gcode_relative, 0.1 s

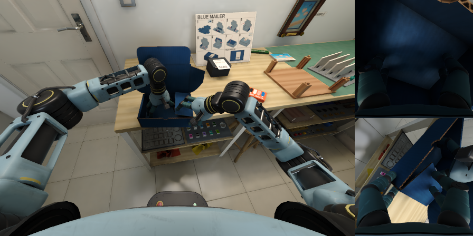R 445 -42 872, 38 51 -77, 45 63 63, 68, tips 19 -42 131, 19 42 131, -19 42 131, -19 -42 131. L 504 77 815, 0 0 -100, -45 89 0, 112, tips 19 64 131, 19 -64 131, -19 -64 131, -19 64 131. Base. Head 0 53. Camera 124 0 1264, 60 0 -80, 0 -100 0

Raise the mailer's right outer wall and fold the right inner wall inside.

T1 G91 G1 X0.0 Y1.0 Z-1.0 A-1.7 B1.1 C0.0 S68.1
T2 G91 G1 X0.0 Y0.0 Z0.0 A0.0 B0.0 C0.0 S97.5
